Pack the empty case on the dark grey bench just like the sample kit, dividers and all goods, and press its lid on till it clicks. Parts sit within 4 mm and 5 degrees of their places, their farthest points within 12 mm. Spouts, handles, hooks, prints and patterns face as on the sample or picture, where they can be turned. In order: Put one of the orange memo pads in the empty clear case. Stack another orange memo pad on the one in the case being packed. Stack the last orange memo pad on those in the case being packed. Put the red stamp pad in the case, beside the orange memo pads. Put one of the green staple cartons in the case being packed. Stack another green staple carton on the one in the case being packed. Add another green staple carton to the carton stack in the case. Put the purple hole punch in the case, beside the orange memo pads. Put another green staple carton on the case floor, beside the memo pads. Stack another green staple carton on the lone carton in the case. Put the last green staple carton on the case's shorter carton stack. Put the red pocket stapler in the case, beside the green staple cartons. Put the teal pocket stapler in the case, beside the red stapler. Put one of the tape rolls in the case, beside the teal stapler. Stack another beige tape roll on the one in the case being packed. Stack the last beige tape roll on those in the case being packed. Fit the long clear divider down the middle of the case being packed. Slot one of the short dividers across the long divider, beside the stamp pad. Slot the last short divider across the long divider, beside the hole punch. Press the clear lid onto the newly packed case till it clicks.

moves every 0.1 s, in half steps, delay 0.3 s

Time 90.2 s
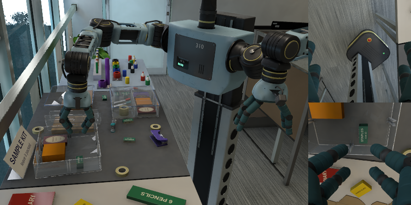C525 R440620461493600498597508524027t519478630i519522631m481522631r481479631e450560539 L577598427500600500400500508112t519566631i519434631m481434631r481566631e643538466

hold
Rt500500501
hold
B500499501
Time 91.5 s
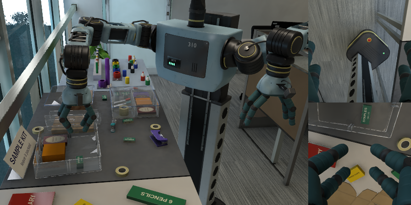C525 R444616448494600497591507541027t519478631i519522631m481522631r481479631e440559525 L585597439500600500401500490112t519566631i519434631m481434631r481566631e643538489

hold
hold
hold
hold
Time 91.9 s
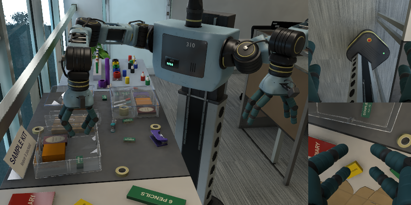C525 R446616446493600497590507543027t519478631i519522631m481522631r481479631e440559524 L587598439500600500401500488112t519566631i519434631m481434631r481566631e643538490

hold
hold
R505504512500494500500t500498499i500502500m500502500r500497500
R513510525500488500500t500498499
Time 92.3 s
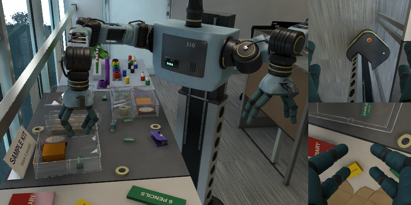C525 R445616446493600497590507543027t519478631i519522631m481522631r481479631e440559524 L586598439500600500401500488112t519566631i519434631m481434631r481566631e643538490

R526524549502476498500t500499500
R541536572504464498500
R556550593504450498500
R565558609504440498500e455510560
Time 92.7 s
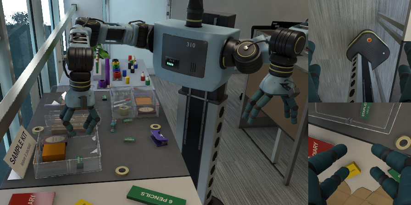C525 R447618449494600497588507547031t519476631i519523631m481523631r481476631e438559526 L586598439500600500401500488112t519566631i519434631m481434631r481566631e643538490

R570564620506434496500
R572566624506432496500
R574566624506432496500
R574566624506432496500e474522547
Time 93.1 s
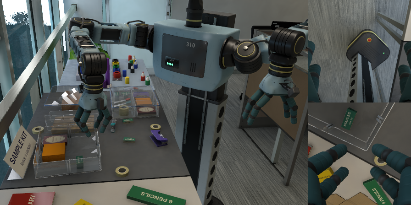C525 R456626464495600497570506571031t519476631i519524631m481524631r481476631e430561536 L586598439500600500401500488112t519566631i519434631m481434631r481566631e643538490

R576566624506432496500e478522541
R574566624506434496500e484522531
R570562616504438496500e485524529
R563556603504444494500e491524520
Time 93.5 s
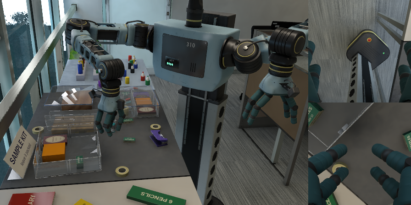C525 R468637483497600498540503591031t519476631i519524631m481524631r481476631e426564544 L586597439500600500401500488112t519566631i519434631m481434631r481566631e643538490

R548542580502456496500
R533528558502468496500
R518516535
hold
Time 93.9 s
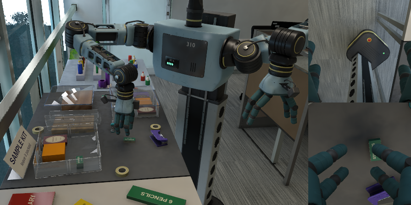C525 R478646499499600499510501599031t519476631i519524631m481524631r481476631e424568548 L586598439500600500401500488112t519566631i519434631m481434631r481566631e643538490

hold
hold
hold
hold
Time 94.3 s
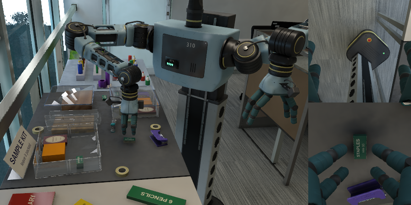C525 R481648503500600500502500600031t519476631i519524631m481524631r481476631e424569548 L586598439500600500401500488112t519566631i519434631m481434631r481566631e643538490

hold
R500500500
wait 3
R500500502
hold
hold
R500512504500498500500
R500526504
R500546504
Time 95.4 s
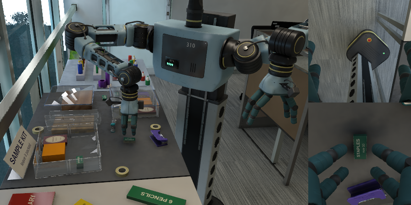C525 R480648503500600500502500600031t519476631i519524631m481524631r481476631e424569548 L586598439500600500401500488112t519566631i519434631m481434631r481566631e643538490

R500556504
R500554504
R500542502
R500524502
